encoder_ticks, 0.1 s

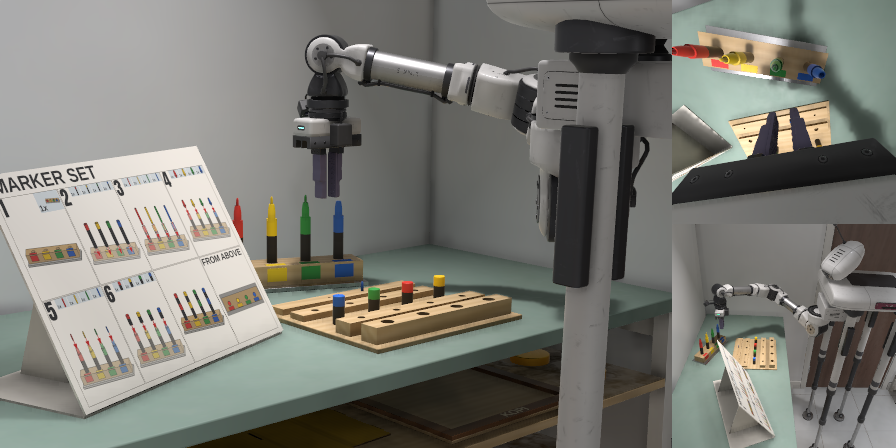R joints 49 104 -81 83 -76 101 -143, 796 -55 172, -1 1 -100, -1 -100 -1, 18. Torso joints 565. Base. Camera -597 1136 429, 74 -65 -17, -66 -76 1
2605,3234,1132,2993,1182,3196,422,18,565,0,0,2048

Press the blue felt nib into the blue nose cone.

2678,3204,1130,3139,1179,3163,488,18,565,0,0,2048
